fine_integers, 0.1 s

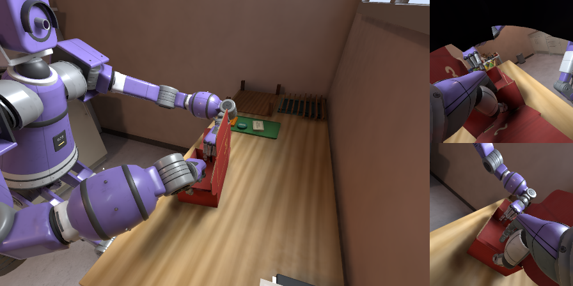R 536 -55 909, 1 14 -99, 3 99 14, 18, tips 16 24 124, 17 71 125, 7 44 66, -10 41 59. L 532 145 853, -18 -29 -94, 15 93 -32, 0, tips 16 -42 123, 17 -53 125, 6 -45 62, -10 -43 56. Base. Camera 691 -450 1372, -16 79 -59, 98 19 -2
53585,-5473,90882,405,31298,2213,1832,1567,2410,12387,1653,7065,12478,668,4419,6641,-976,4084,5943,53200,14515,85341,-2738,-29359,4675,0,1637,-4151,12310,1651,-5300,12509,634,-4519,6242,-1023,-4335,5553,0,0,0

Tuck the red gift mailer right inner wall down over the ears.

53830,-2301,92570,1092,31355,1087,3829,1569,1022,12400,1577,8407,12489,668,4319,7341,-979,4032,6477,53000,14756,84155,-2523,-29069,4593,0,1637,-4051,12310,1651,-5400,12509,628,-4493,6312,-995,-4273,5561,-1,1,1
